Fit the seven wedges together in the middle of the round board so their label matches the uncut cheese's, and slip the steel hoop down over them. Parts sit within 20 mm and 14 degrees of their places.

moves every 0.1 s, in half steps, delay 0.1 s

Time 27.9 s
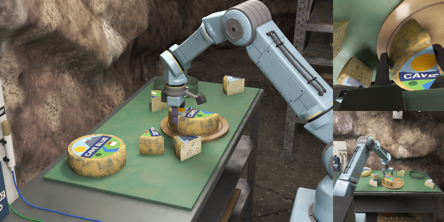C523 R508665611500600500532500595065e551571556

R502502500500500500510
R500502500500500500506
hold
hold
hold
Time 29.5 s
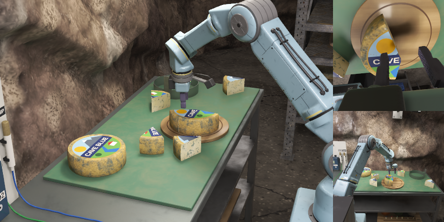C523 R517655626506599513512486598040e555569557

R563500608526460479500
R563498610525458477500
R566498612525458474500
R563498610524462472500
R563498610524462470500
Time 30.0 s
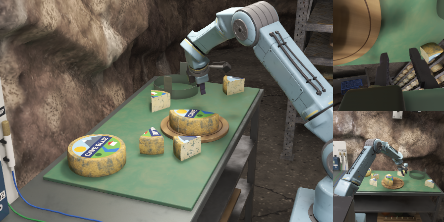C523 R535655656516590540469467589033e559574567

R563498608522464470500
R563498610521464466500
R563498610522466464500
R563496610522468462500
R563496610519468460500
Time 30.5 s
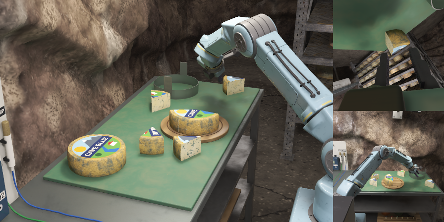C523 R552654685526573563432468565033e562585579

R563496608517470461500
R563496608519474458500
R560502603517476459500
R550510589515480461500
R539518567512486472500
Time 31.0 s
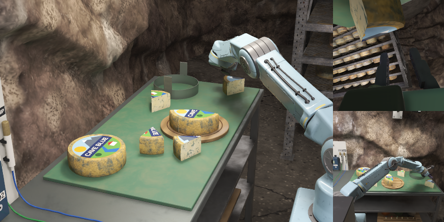C523 R569654713532552579410491542033e568606594

R522528542508490482500
R509520519
R501506506
hold
hold
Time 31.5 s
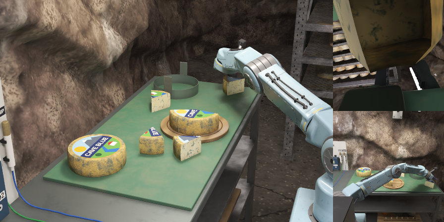C523 R574658721533544584407500537033e573620600

R503512497
R507524494
R503530497500502498500
R500530500
R500526500
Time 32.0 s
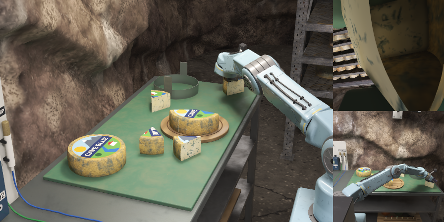C523 R574661720534544583407500537033e572621599

R500528500500500500500
R498528490500500500500
R495528479498500499500
R489528464494500499500
R488530449492502500500
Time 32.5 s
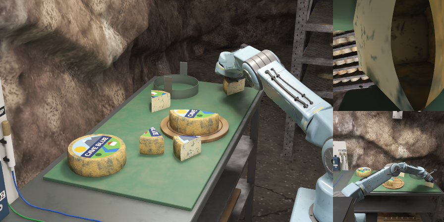C523 R574662717532548582407498537034e572617598

R490530432487500499500
R487528421482498502500
R487524419480500503500
R489520420482502502500
R487516429484500504500
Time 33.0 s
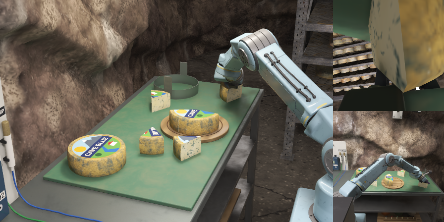C523 R571665699529561573407499537034e566599589

R487516435485500506507
R489516453488500503500
R493514469492500502500
R493514481
Re489504496
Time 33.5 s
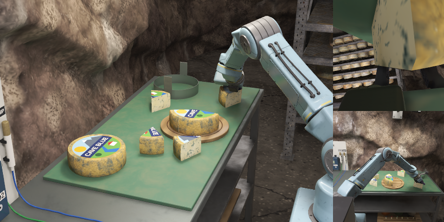C523 R570666687526569567407499537040e566588584

hold
hold
hold
hold
R499494502
R500476508
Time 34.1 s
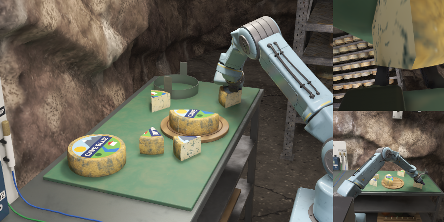C523 R570666687527569567407499537040e565588583

R499456506497504505500
R495454497497512513531
R487474489494526528500
R482496484490538537500
R481502482490546544500
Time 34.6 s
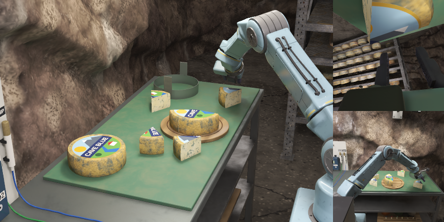C523 R568658687525574562412490547048e571584583

R478502478488550546500
R476502475486556544500
R476504477485558541500
R474504477484558537500
R478504478483560533500
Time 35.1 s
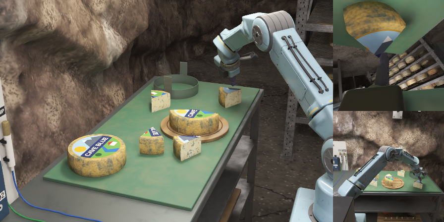C523 R562658681517589542455469584072e575584585

R478504476481562531500
R476502477480562529500
R476500477479564525500
R478502476478564522500
R478502478477558518500
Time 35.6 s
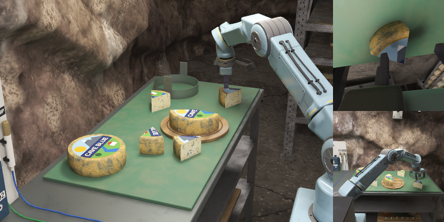C523 R556659674507598518518481596072e574590589

R481502482479554513500
R487502487483540508500
R492502492491524504500
R497502497496510501500
R498502499498502500500
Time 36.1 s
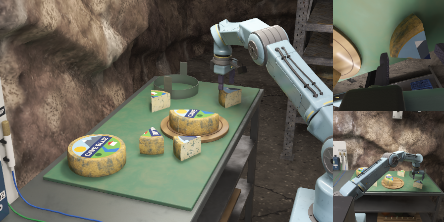C523 R552659670500600501559499581072e574596592

hold
hold
R501518504500502500500
R502536508500504500500
R503542505
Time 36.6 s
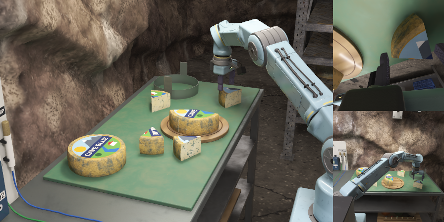C523 R551661670500600500560500580072e574598592

R506536501
R506526499
R502514501
R502506501
hold
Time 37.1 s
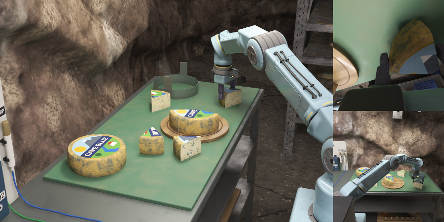C523 R552669671500600500561500579072e574600594

hold
R500502500500500500491
hold
hold
hold
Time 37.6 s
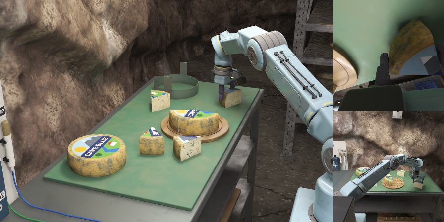C523 R552669671500600500561500579068e574601594

R500500500500500500492
hold
hold
R493482496500502500504
R485460487500506500500
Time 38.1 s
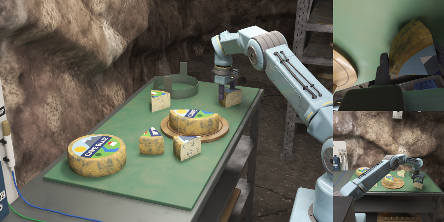C523 R553669671500600500561500579067e574601594

R464428471502514500500
R444410454501522498500
R422420440500528498500
R414450432500532498500
R411478429500534500500
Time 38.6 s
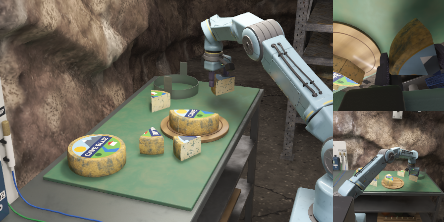C523 R540652661500600500573500568067e567589585

R408490425500536500500
R411498431500534500500
R411500431500534498500
R416500434500532498500
R424500442500528500500
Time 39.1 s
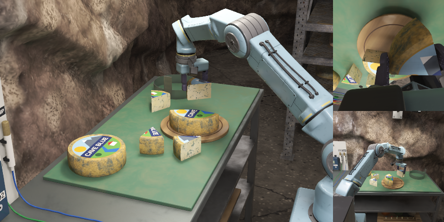C523 R515649642500600500591500541067e553583571

R447500457500520500500
R469498474500512500500
R485498489500506500500
hold
hold
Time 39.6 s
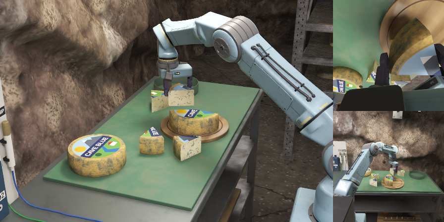C523 R502649632500600500597500524067e546584564

hold
R501514498
R501532498
R500548498
R500556498
